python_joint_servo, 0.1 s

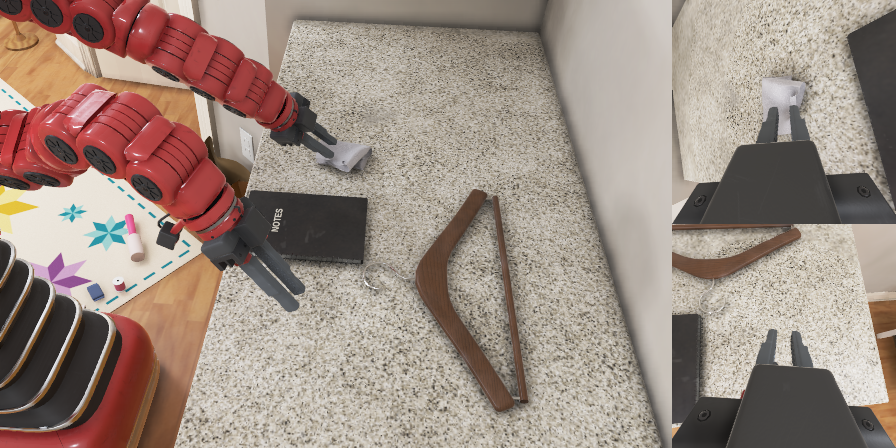R joints 32 14 -20 21 -26 -31 -14, 749 -312 125, 58 -9 -81, -16 -99 -1, 17. L joints -61 28 26 -5 -38 -15 15, 759 91 56, 51 41 -76, -13 -83 -54, 14. Torso joints 779. Camera 840 -814 757, -5 71 -70, 100 8 1
right.servo_j([0.561, 0.246, -0.345, 0.368, -0.447, -0.542, -0.246])
right.gripper.move(0.017)
left.servo_j([-1.057, 0.497, 0.455, -0.088, -0.667, -0.257, 0.266])
left.gripper.move(0.014)
torso.move(0.779)

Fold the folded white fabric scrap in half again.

left.servo_j([-0.920, 0.590, 0.489, -0.163, -0.671, -0.194, 0.133])
